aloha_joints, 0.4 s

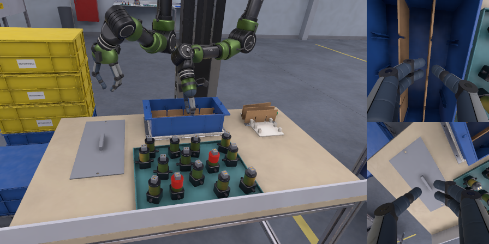R joints 31 -3 119 -42 -107 -111, 343 -461 222, 0 0 -100, 45 89 0, 21, tips 0 -20 146, 12 18 146, -12 18 146. L joints -66 8 84 -40 -82 -115, 331 -136 89, 0 16 -99, 100 0 0, 12, tips 0 15 146, 12 -13 146, -12 -14 147. Torso joints 844. Base. Camera 1173 -362 561, -83 19 -52, 19 98 5
[-1.145, 0.133, 1.461, -0.703, -1.435, -2.013, 0.09, 0.000, 0.015, 0.146, 0.012, -0.013, 0.146, -0.012, -0.014, 0.147, 0.540, -0.052, 2.078, -0.735, -1.870, -1.932, 0.17, 0.000, -0.020, 0.146, 0.012, 0.018, 0.146, -0.012, 0.018, 0.146, 0.844, 0.000, 0.000, 0.000]

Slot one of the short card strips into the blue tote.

[-1.040, 0.165, 1.553, -0.717, -1.771, -1.776, 0.10, 0.000, 0.015, 0.146, 0.012, -0.014, 0.147, -0.012, -0.014, 0.147, 0.540, -0.052, 2.077, -0.735, -1.870, -1.931, 0.17, 0.000, -0.020, 0.145, 0.012, 0.018, 0.147, -0.012, 0.018, 0.147, 0.844, 0.000, 0.000, 0.000]
